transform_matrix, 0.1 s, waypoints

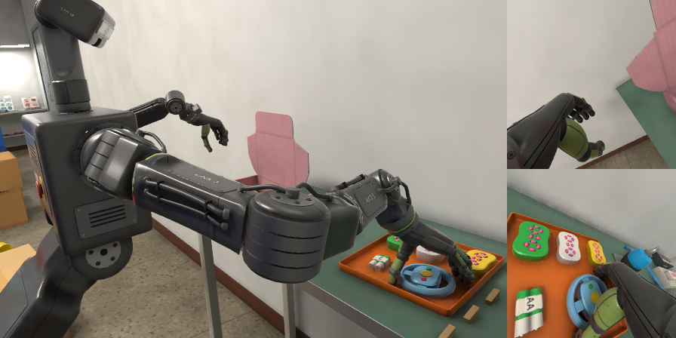R 501 -475 14, 1 0 -100, 86 -51 1, 96, tips 15 -18 120, 21 112 121, 4 113 122, -13 113 118, -28 109 99. L 540 373 166, 18 1 -98, -98 -6 -18, 50, tips 15 -15 124, 21 -79 125, 4 -80 125, -12 -80 122, -27 -82 109. Base. Camera -125 -833 435, 54 80 -26, 81 -58 -8
right matrix: 0.514 0.857 0.013 0.501 0.857 -0.515 -0.001 -0.475 0.006 0.012 -1.000 0.014; gripper: 0.096; thumb: 0.015 -0.018 0.120; index: 0.021 0.112 0.121; middle: 0.004 0.113 0.122; ring: -0.013 0.113 0.118; little: -0.028 0.109 0.099
left matrix: 0.056 -0.982 0.178 0.540 -0.998 -0.056 0.007 0.373 0.003 -0.179 -0.984 0.166; gripper: 0.050; thumb: 0.015 -0.015 0.124; index: 0.021 -0.079 0.125; middle: 0.004 -0.080 0.125; ring: -0.012 -0.080 0.122; little: -0.027 -0.082 0.109
base: 0.000 0.000 0.000

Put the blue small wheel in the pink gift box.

right matrix: 0.505 0.863 0.003 0.500 0.863 -0.505 0.002 -0.475 0.004 0.001 -1.000 0.011; thumb: 0.015 -0.014 0.122; index: 0.021 0.105 0.124; middle: 0.004 0.107 0.125; ring: -0.013 0.108 0.121; little: -0.028 0.101 0.104
left matrix: 0.056 -0.983 0.177 0.541 -0.998 -0.056 0.008 0.372 0.002 -0.177 -0.984 0.166; gripper: 0.049
